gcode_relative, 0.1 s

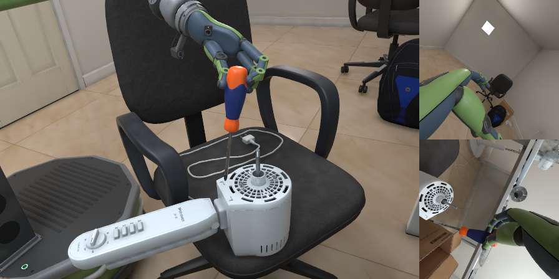R 7 -726 793, -86 -43 -27, 48 -86 -16, 25, tips 19 45 146, 26 86 145, 6 85 147. L 533 -87 1014, 38 -88 -27, -92 -36 -12, 118, tips 15 27 141, 23 -110 144, 6 -110 144. Camera -432 -980 987, 72 47 -52, 50 -86 -10

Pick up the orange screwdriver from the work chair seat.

T1 G91 G1 X0.0 Y0.0 Z0.0 A0.0 B0.0 C0.0 S9.9
T1 M100 (thumb) 5.5 -6.4 3.2
T1 M100 (index) -0.5 1.4 0.5
T1 M100 (middle) 0.7 2.3 -0.1
